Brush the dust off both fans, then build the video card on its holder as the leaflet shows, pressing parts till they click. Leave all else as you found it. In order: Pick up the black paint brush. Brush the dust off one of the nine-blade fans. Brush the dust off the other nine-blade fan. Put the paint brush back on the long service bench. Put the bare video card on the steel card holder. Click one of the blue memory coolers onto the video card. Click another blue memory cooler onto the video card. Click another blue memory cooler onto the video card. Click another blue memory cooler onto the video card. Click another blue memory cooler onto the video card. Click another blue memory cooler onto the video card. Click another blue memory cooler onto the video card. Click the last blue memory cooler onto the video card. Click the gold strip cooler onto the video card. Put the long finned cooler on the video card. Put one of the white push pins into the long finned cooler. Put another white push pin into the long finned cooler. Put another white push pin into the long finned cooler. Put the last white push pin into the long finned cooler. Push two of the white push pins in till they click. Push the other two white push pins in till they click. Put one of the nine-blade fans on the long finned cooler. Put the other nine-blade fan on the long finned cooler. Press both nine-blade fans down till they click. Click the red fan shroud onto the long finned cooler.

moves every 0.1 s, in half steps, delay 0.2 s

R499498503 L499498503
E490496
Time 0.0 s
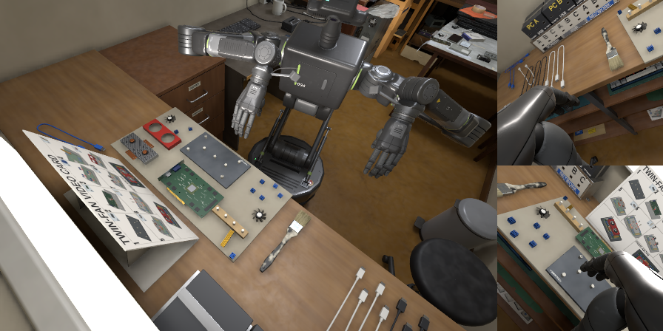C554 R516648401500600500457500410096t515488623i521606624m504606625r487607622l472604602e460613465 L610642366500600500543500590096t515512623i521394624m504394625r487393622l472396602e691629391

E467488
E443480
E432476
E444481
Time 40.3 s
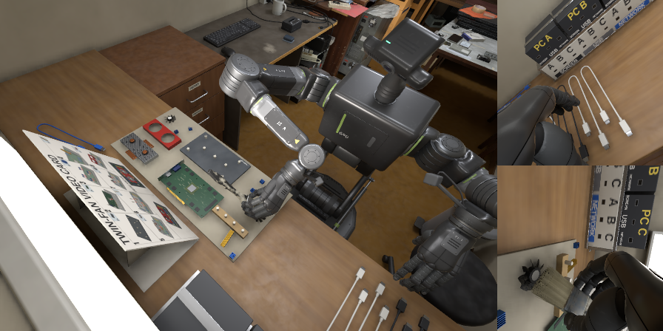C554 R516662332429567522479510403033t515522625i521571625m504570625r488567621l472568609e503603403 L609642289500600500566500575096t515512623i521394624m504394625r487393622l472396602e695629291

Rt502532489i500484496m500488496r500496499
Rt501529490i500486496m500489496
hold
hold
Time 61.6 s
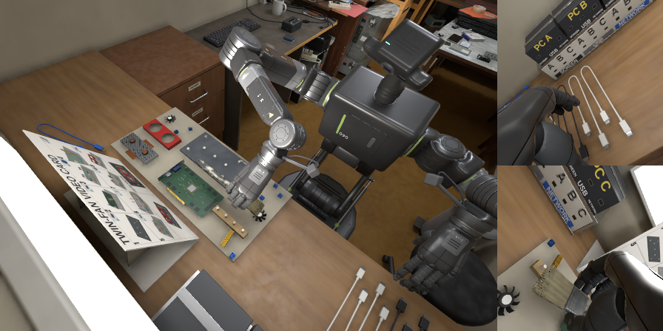C554 R510651332476596518448503414032t515523624i521571625m504570625r487567622l472568609e503592417 L610642289500600500566500575096t515512623i521394624m504394625r487393622l472396602e695629291

R512506494507432532500e493504517
R511506495503434531500e489510524
R509508494499434533500e484516530
R508512496495436533500e482522534
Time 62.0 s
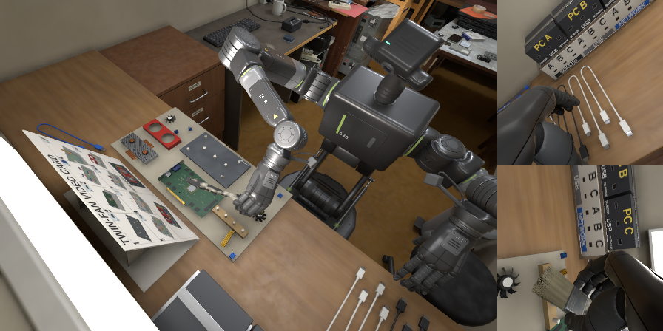C554 R512652329447585507497506400032t515523624i522571625m504570625r488567622l472568609e502592418 L610642289500600500566500575096t515512623i521394624m504394625r487393622l472396602e695629291

R507518497494440530500e481526535
R506526499495454521500e483528525
R503530499496470512500t502537486i499482495m500486495e485528514
R500520500497486505500t501530490i499485496m500488495r500496499e492520504
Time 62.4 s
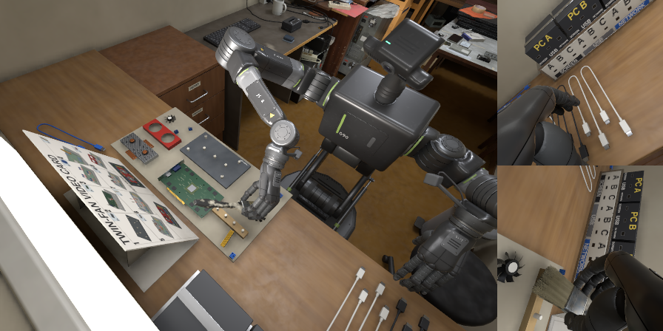C554 R513654326433571478539509408032t515523624i522571625m504570625r488567622l472568609e499596424 L609642289500600500566500575096t515512623i521394624m504394625r487393622l472396602e695629291

Rt501529490i499486496
hold
hold
hold
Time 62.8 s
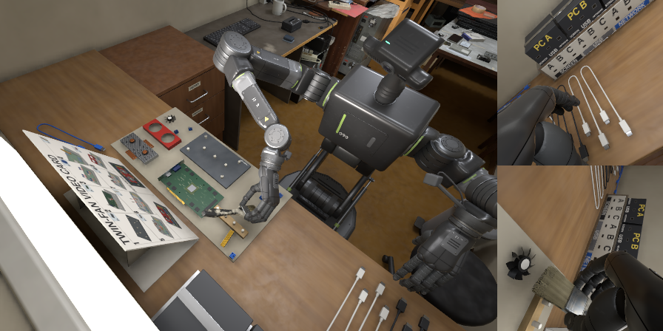C554 R514659325433566467551510415033t515523624i521571625m504570625r487567622l472568609e497600426 L609642289500600500566500575096t515512623i521394624m504394625r487393622l472396602e695629291

R516506519492492497500
R533516533485482494500
R534528535482480495500
R522534525488486496500
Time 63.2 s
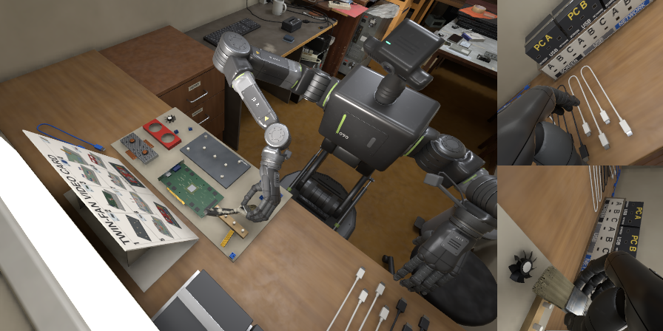C554 R516660327435566463554506416033t515523624i521571625m504570625r487567622l472568609e496601428 L610642289500600500566500575096t515512623i521394624m504394625r487393622l472396602e695629291

R499538512494492498500
R484536499
R494520481
R512504472
